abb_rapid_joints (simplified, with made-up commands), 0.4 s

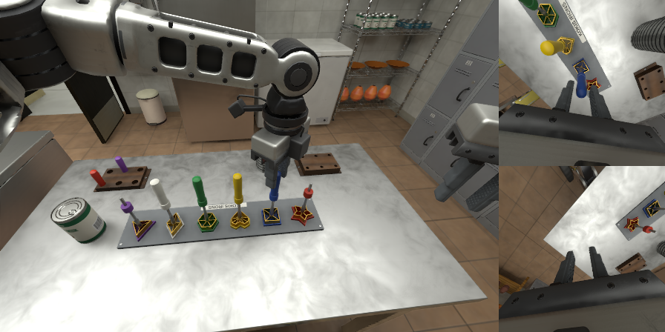R joints 101 74 -78 128 -73 106 79, 317 -286 230, 0 0 -100, 39 92 0, 28. L joints 109 7 -105 90 109 -78 132, 410 -37 161, 1 -1 -100, 80 -60 1, 30. Torso joints 260. Base. Head 3 43. Camera 123 4 455, 73 4 -68, 5 -100 0
T_ROB_R: MoveAbsJ [101.2,74.5,-77.9,127.7,-73.3,105.8,78.8], v10, fine, tool0;
T_ROB_R: g_MoveTo 28.1;
T_ROB_L: MoveAbsJ [109.0,6.8,-105.0,89.8,109.0,-77.7,132.0], v10, fine, tool0;
T_ROB_L: g_MoveTo 30.1;
Set_torso [259.8];
Set_base [0.0,0.0,0.0];
Set_head [2.9,42.9];

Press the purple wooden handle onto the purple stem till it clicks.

T_ROB_R: MoveAbsJ [101.1,74.4,-78.0,127.7,-73.4,105.7,78.9], v10, fine, tool0;
T_ROB_L: MoveAbsJ [114.9,10.4,-101.0,88.3,114.4,-84.5,127.4], v200, fine, tool0;
T_ROB_L: g_MoveTo 35.1;
Set_torso [260.7];
